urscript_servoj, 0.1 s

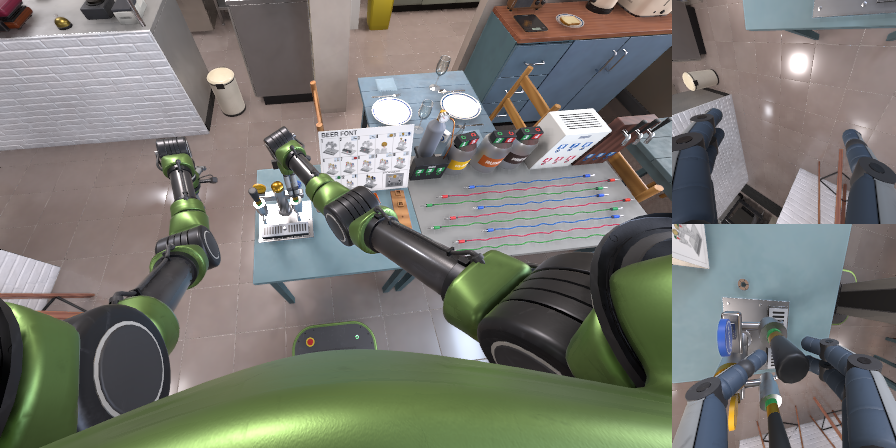R joints -30 48 37 -9 -62 -158, 650 102 1046, -26 -5 -96, -95 -18 27, 37, tips 0 -27 145, 12 27 146, -12 26 146. L joints 18 36 57 -13 -103 -16, 689 443 1044, 45 16 -88, -89 4 -45, 126, tips 0 75 145, 12 -74 147, -12 -74 147. Torso joints 831. Base. Head -6 63. Camera 99 -4 1816, 45 -5 -89, -10 -99 0
servoj([-0.5191, 0.8371, 0.6466, -0.1524, -1.0777, -2.7605]) # right
rq_move(180) # right
set_thumb([0.000, -0.027, 0.145]) # right
set_index([0.012, 0.027, 0.146]) # right
set_middle([-0.012, 0.026, 0.146]) # right
servoj([0.3091, 0.6295, 1.0017, -0.2205, -1.8006, -0.2828]) # left
rq_move(0) # left
set_thumb([0.000, 0.075, 0.145]) # left
set_index([0.012, -0.074, 0.147]) # left
set_middle([-0.012, -0.074, 0.147]) # left
set_torso([0.831])
set_base([0.000, 0.000, 0.0000])
set_head([-0.1012, 1.0998])

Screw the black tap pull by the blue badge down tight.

servoj([-0.5186, 0.8367, 0.6469, -0.1529, -1.0782, -2.7577]) # right
rq_move(192) # right
set_thumb([0.000, -0.022, 0.145]) # right
set_index([0.012, 0.023, 0.146]) # right
set_middle([-0.012, 0.022, 0.146]) # right
set_head([-0.1039, 1.0998])
